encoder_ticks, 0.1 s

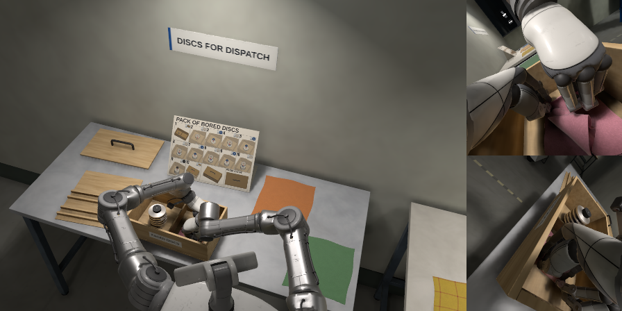R joints 95 3 -98 84 77 -42 18, 525 278 43, 12 -21 -97, 5 98 -20, 5, tips 17 41 133, 24 61 135, 7 62 135, -11 63 132. L joints 63 64 -73 85 138 -63 -78, 600 264 42, -12 -20 -97, 6 98 -21, 4, tips 18 -44 132, 27 -61 136, 6 -68 134, -11 -66 132. Torso joints 692. Base. Camera -464 -180 1539, 70 22 -68, 32 -95 2
3126,2082,936,2999,2923,1576,2251,5,17,41,133,24,61,135,7,62,135,-11,63,132,2770,2774,1214,3011,3622,1336,1160,4,18,-44,132,27,-61,136,6,-68,134,-11,-66,132,692,0,0,2048

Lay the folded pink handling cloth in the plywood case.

3127,2083,938,3000,2924,1574,2250,33,14,26,134,25,76,135,7,74,135,-11,74,132,2771,2775,1215,3011,3622,1335,1161,35,14,-24,134,24,-75,135,6,-75,135,-11,-74,132,692,0,0,2048
